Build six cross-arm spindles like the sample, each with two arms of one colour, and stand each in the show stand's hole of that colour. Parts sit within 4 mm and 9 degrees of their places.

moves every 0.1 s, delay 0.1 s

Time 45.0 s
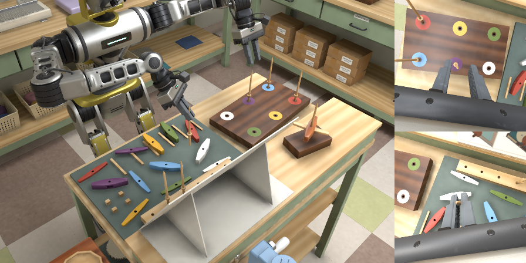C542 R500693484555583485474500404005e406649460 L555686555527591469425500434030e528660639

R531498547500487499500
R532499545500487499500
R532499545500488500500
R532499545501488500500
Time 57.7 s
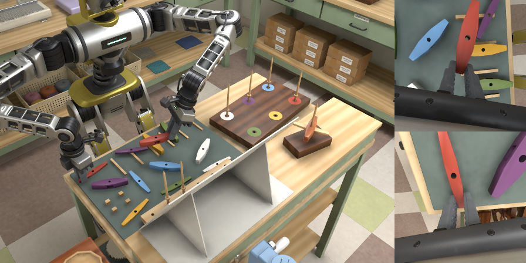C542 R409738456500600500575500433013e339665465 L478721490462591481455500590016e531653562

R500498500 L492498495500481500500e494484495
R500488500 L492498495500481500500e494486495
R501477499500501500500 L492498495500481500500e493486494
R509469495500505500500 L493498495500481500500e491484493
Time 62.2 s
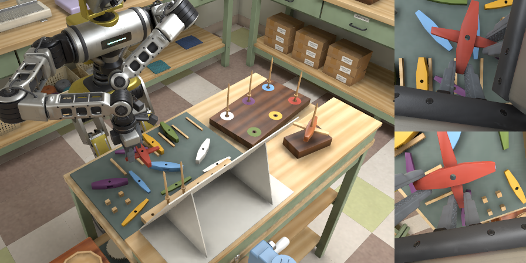C542 R450716459500600500548500412013e378658453 L453716475521591464413500450017e490631535

hold
hold
hold
R499499500
R495493497
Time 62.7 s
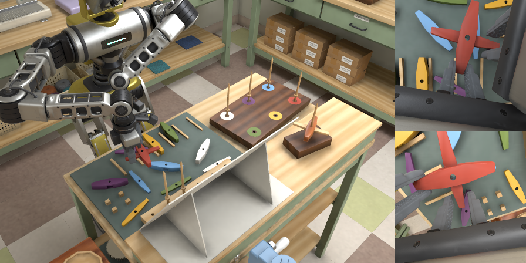C542 R450716459500600500548500412026e378658453 L453716475521591464413500450017e490631535

R490486495
R488480494
R489477494 L501500501500499500500
R496479497 L509498504500497500500
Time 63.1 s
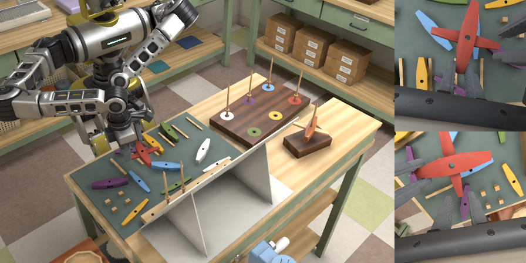C542 R447711458500600500548500412026e375656454 L453716475521591464413500450017e491631535

R503485502 L519496508500494499500
R505492503 L528494512500490500500
L532494515500488500500
L534493516500488500500
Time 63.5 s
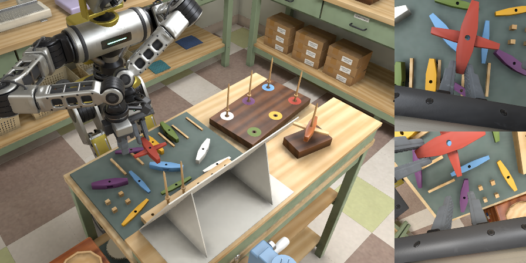C542 R447704458500600500548500413026e375654454 L461715478524591465418500443017e495628538

R500500500 L535492516500488499500
L535493516500487499500
L535493516500487500500
L535493516500488500500e516491519
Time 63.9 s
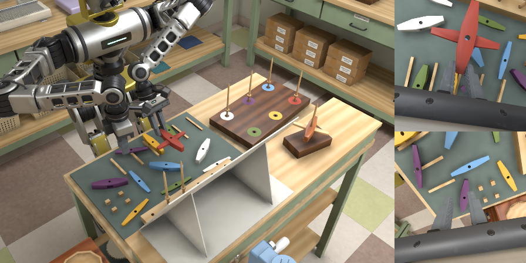C542 R447704458500600500548500412026e375654454 L475712485530591470430500429017e503625545

L535493516500488500500
L534492516500487499500
L534493517501487499500
L534493516500488500500
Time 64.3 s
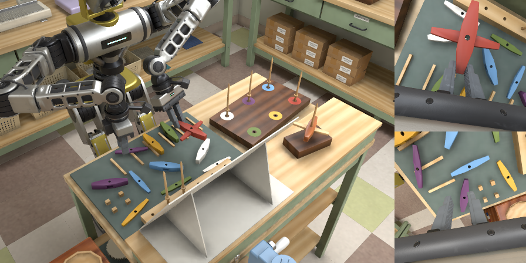C542 R447704458500600500548500412026e375654454 L490709492535590476444500417017e510622553

L535493516500488500500
L535492517500487500500
L534492517500487500500e510495521
L534492516500488499500e511499520
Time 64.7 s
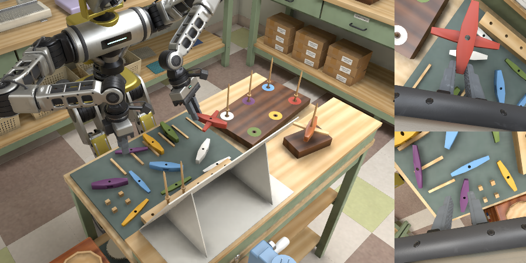C542 R447704458500600500548500412026e375654454 L505706500539591483461500408016e516621563

L534493516500488499500e517508520
L534493516500487500500e520512521
L534493516500487500500e519514521
L534493517500488499500e515511520
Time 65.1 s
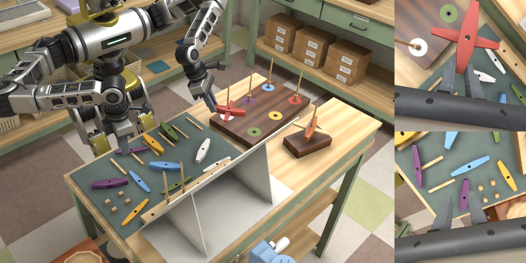C542 R447704458500600500548500412026e375654454 L520703507541591491478500402016e523623572

L534493517500488499500e513511520
L534492516500487500500e513512519
L533493516501487500500
L533493517501488499500
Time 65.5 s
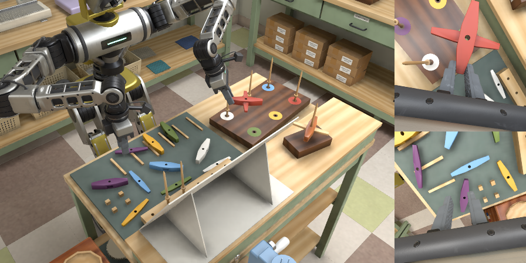C542 R447704458500600500548500412026e375654454 L534700514543590498497500400016e529628581

L533492517500488499500e507508516
L534492516500488500500e508512515
L534493517500487500500
L534493517500487499500
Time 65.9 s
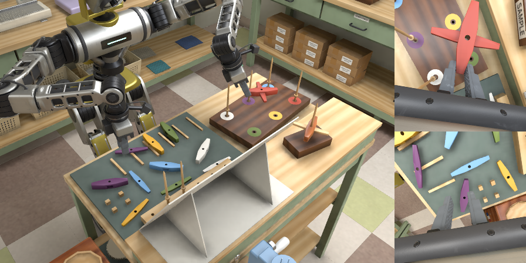C542 R447704458500600500548500412026e375654454 L549696521542590507515500401016e533632587

L533492517500488499500
L533493516500488500500
L533493516500488500500
L533493516500488499500
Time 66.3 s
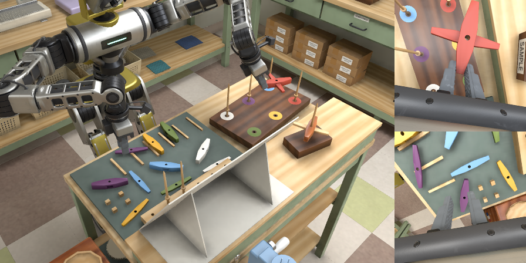C542 R447704458500600500548500412026e375654454 L563693528540590515533500406016e534634591

L533492516500488499500
L533493516500487499500
L533494516500487499500e503508496
L533495517501488500500
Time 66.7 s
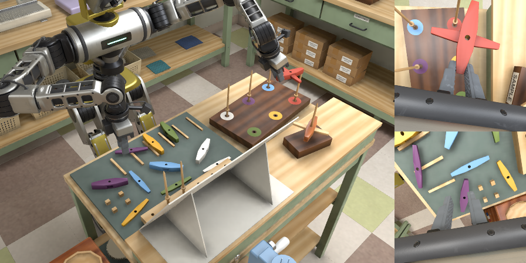C542 R447704458500600500548500412026e375654454 L577690535537590522550500414016e535635592

L533495517501488500500
L532497516500488499500
L530499514500489499500
L524505511500491499500
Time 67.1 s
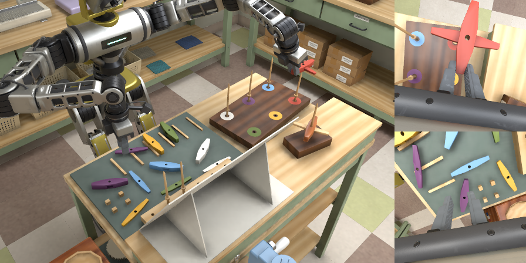C542 R447704458500600500548500412026e375654454 L591689543532590529565501424016e535638588

L517509508500494499500
L509507504500497499500
hold
hold
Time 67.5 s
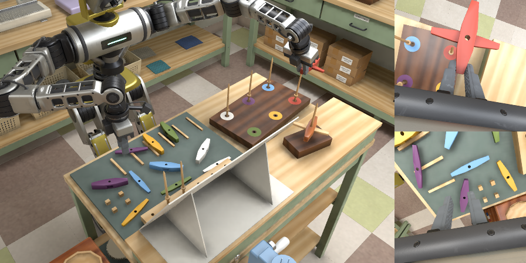C542 R447704458500600500548500412026e375654454 L599691547530590532573500431016e536642584

hold
hold
L492502501
L484503502501500501500
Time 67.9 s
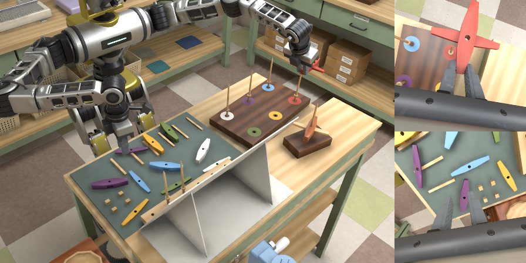C542 R447704458500600500548500412026e375654454 L599691546530590532573500431016e536642584

L484504503
L489505502
L494509501
L498511500
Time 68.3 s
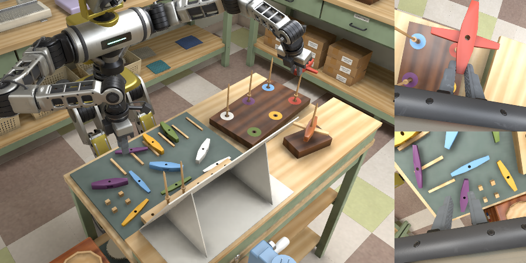C542 R447704458500600500548500412026e375654454 L593693547529590532573501431017e536641589

L500512500
L500512500
L499513498
L498517498
